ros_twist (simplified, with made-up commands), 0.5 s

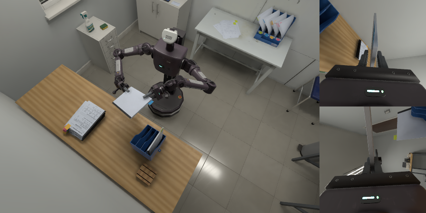R 584 -119 1104, 37 81 46, 7 46 -88, 9. L 619 66 1202, 77 -59 -24, -7 -46 89, 27. Base. Camera 1116 398 2256, -41 -18 -89, -46 89 3

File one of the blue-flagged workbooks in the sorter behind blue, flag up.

right_twist: {linear: {x: -0.001, y: 0.000, z: 0.000}, angular: {x: 0.00, y: 0.00, z: 0.00}}
right_gripper: {position: 0.000}
left_twist: {linear: {x: 0.005, y: -0.004, z: 0.000}, angular: {x: 0.00, y: 0.00, z: 0.00}}
left_gripper: {position: 0.000}
cmd_vel: {linear: {x: 0.000, y: 0.000}, angular: {z: 0.000}}
